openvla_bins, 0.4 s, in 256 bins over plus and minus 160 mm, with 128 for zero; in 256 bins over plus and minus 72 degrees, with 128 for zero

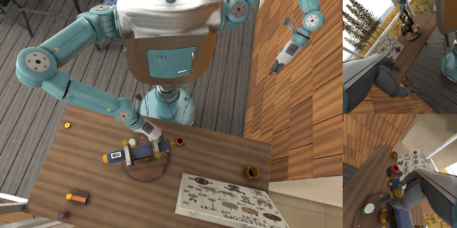R -75 93 911, -2 34 94, 85 50 -16, 23, tips 15 20 124, 15 73 125, 6 44 74. L 462 -209 958, -2 35 94, 56 -77 30, 33, tips 15 -14 124, 15 -80 125, 6 -44 74. Base. Camera 1122, 2 -34 -94

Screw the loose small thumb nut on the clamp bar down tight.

128 128 128 129 121 109 61 128 128 128 128 128 128 128 128 128 128 128 128 128 128 128 89 128 128 128 128 128 128 128 128 128 128 128 128
